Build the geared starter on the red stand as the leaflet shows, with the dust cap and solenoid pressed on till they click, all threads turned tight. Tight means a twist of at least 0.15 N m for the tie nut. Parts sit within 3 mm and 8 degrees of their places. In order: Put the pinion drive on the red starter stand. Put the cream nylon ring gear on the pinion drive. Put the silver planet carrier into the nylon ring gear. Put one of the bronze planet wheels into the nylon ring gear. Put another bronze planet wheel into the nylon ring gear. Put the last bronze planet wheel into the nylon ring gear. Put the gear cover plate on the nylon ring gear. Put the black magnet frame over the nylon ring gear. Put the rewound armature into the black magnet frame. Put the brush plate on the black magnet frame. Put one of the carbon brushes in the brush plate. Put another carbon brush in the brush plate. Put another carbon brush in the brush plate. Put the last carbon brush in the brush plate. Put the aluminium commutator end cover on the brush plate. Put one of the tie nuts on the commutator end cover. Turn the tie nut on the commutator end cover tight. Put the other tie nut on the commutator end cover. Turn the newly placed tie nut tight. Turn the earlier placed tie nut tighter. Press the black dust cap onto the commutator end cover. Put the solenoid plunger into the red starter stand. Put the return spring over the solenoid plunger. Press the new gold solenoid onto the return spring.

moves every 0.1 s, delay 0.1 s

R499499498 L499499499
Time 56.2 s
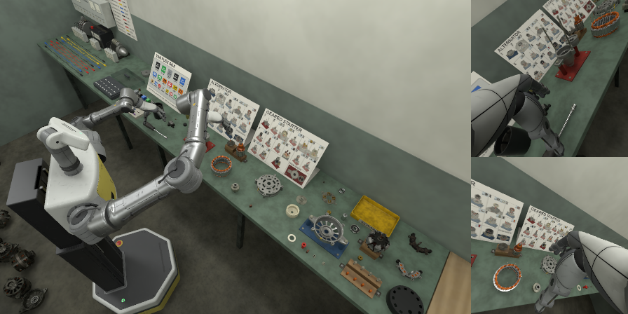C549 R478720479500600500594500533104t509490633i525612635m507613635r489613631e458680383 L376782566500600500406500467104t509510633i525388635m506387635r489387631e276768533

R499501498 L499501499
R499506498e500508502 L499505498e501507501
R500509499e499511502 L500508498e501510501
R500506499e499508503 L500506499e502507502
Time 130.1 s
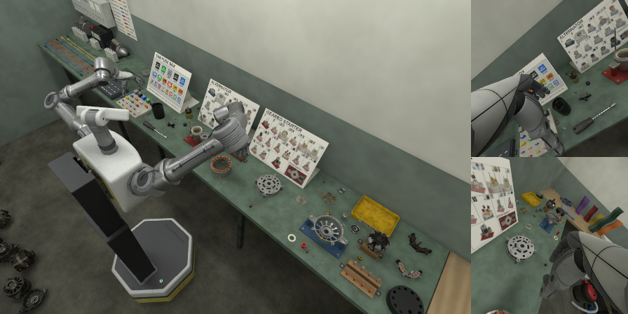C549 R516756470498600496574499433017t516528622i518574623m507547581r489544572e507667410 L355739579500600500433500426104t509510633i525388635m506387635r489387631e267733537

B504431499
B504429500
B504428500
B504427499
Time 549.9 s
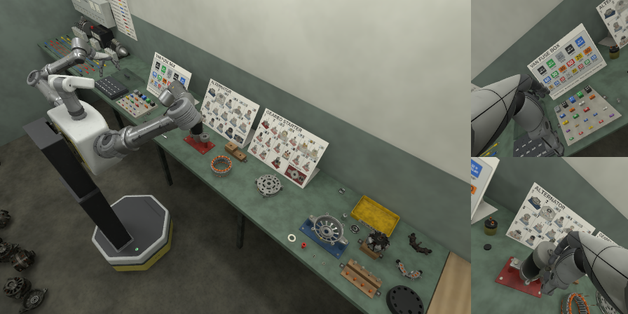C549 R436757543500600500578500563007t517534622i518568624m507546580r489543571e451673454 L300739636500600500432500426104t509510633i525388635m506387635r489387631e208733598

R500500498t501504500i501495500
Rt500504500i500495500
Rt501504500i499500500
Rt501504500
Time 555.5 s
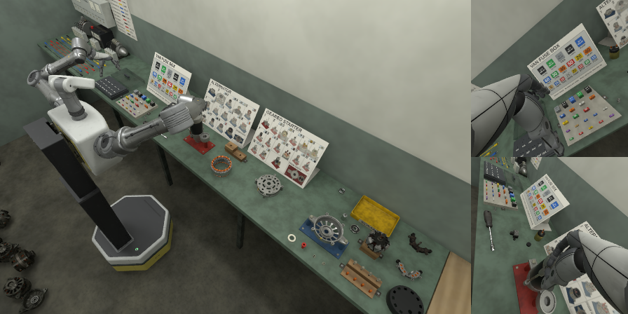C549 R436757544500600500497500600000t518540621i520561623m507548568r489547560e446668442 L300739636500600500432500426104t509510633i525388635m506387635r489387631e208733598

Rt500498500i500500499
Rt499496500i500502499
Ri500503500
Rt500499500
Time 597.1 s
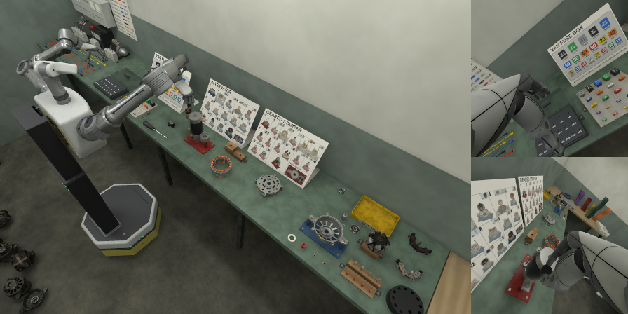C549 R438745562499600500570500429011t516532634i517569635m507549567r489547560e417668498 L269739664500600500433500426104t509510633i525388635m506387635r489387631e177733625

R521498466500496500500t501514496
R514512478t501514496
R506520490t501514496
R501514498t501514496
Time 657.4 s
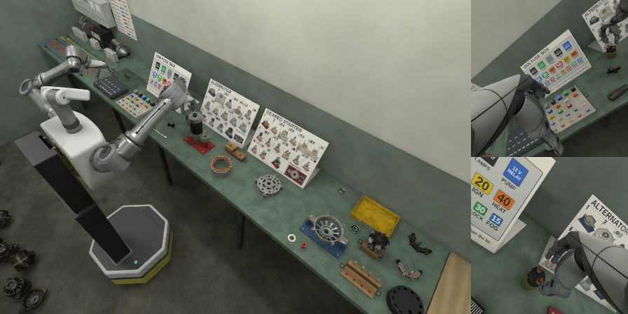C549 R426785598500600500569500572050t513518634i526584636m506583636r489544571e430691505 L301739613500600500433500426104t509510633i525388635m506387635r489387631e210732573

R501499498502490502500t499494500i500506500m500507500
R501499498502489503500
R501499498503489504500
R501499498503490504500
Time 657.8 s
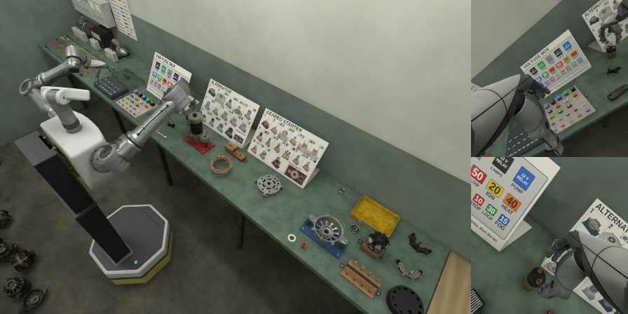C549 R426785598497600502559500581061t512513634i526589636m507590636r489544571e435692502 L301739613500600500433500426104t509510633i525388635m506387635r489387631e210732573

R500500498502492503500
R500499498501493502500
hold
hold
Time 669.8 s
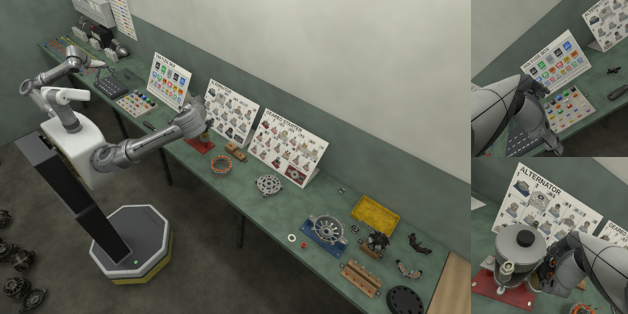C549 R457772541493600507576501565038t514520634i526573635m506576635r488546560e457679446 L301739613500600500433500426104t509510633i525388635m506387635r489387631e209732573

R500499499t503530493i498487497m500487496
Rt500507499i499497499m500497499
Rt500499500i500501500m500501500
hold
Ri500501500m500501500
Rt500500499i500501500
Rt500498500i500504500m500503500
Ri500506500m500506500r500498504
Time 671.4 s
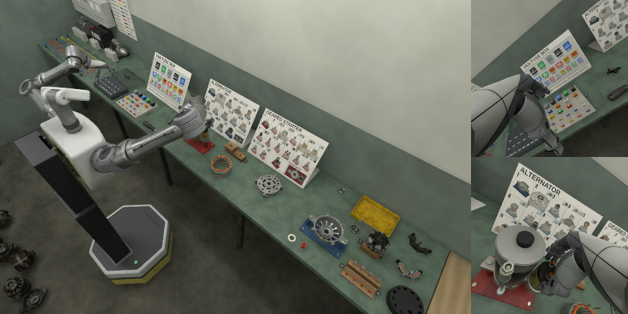C549 R457771541493600507576501565047t513518634i526582635m507582635r489544571e457679446 L301739613500600500433500426104t509510633i525388635m506387635r489387631e209732573

R495466482499500499500t499495500i500507500m500507500
R492464471499500499500t498490500i500510500m500510500
R490468462498500498500t498489500i500510500m500510500
R488473457497500498500t498489500i500510500m500510500e491489461
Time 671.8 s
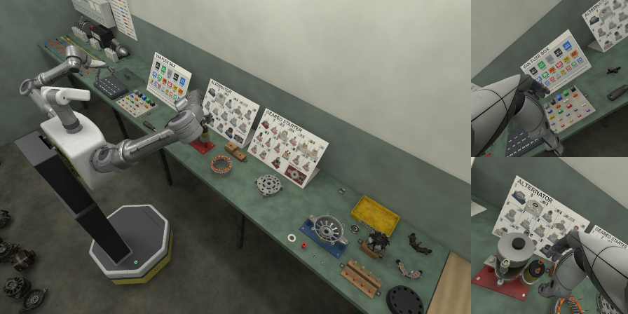C549 R455756532495600506576500565062t512512634i526590635m507591635r489544571e455674435 L301739613500600500433500426104t509510633i525388635m506387635r489387631e210732573

R488475456497499498500
R488476457497499498500
R489478459496500498500
R490480464
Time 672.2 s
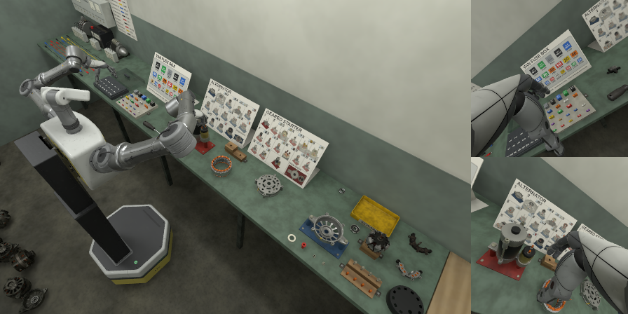C549 R450745514499600503575499566079t511503634i526598635m507599635r489544571e451671415 L301739613500600500433500426104t509510633i525388635m506387635r489387631e210732573

R492484472497500499500
R494489480
R497495490
hold
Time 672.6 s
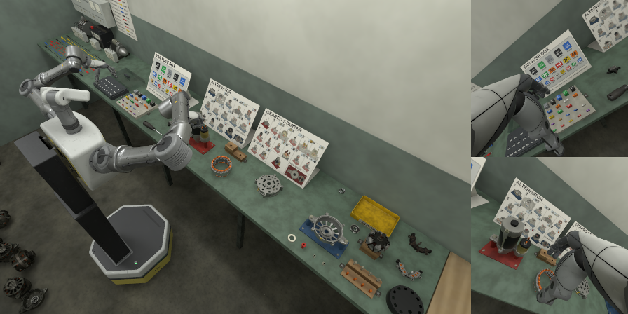C549 R447739503500600500575500566080t511503634i526598635m507599635r489544571e448673403 L301739613500600500433500426104t509510633i525388635m506387635r489387631e210732573

hold
hold
hold
R499499498
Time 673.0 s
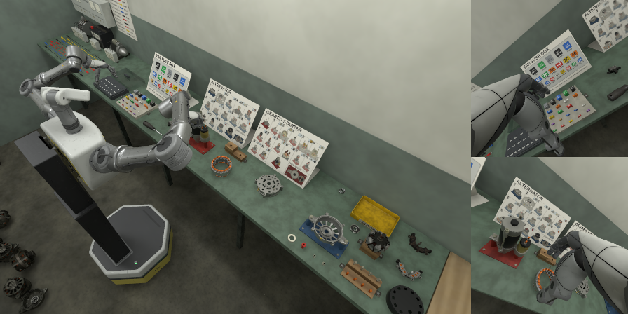C549 R447740503500600499575500566080t511503634i526598635m507599635r489544571e448673402 L301739613500600500433500426104t509510633i525388635m506387635r489387631e210732573

hold
hold
hold
hold
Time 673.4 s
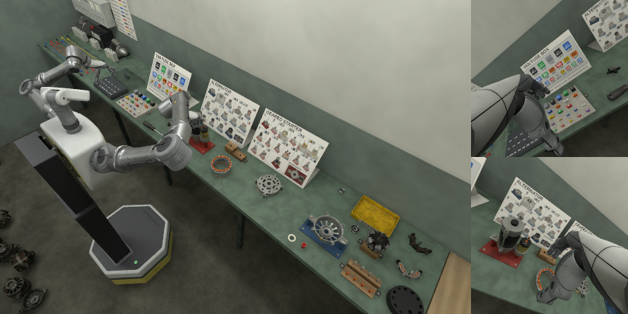C549 R446739503500600499575501566080t511503634i526598635m507599635r489544571e448673402 L301739613500600500433500426104t509510633i525388635m506387635r489387631e210732573

hold
hold
hold
hold
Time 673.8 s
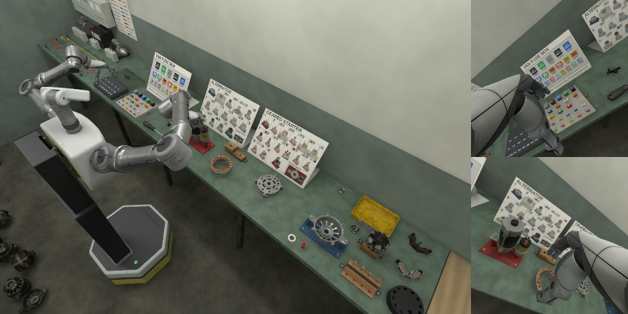C549 R446739503500600499575501566080t511503634i526598635m507599635r489544571e448673402 L301739613500600500433500426104t509510633i525388635m506387635r489387631e210732573

done
